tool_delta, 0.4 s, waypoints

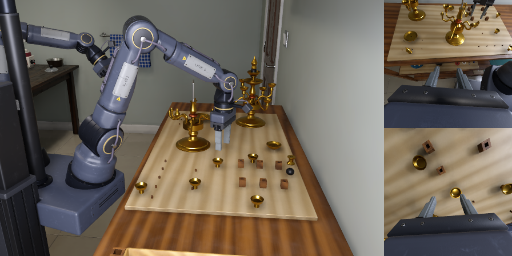R 108 487 1113, 0 100 0, -48 0 -88, 60. L -288 352 1402, 66 73 -17, -25 0 -97, 42. Base. Camera 581, 0 36 93, 100 0 0

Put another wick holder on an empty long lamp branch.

R495524508500500491500 L500500500 B500500500
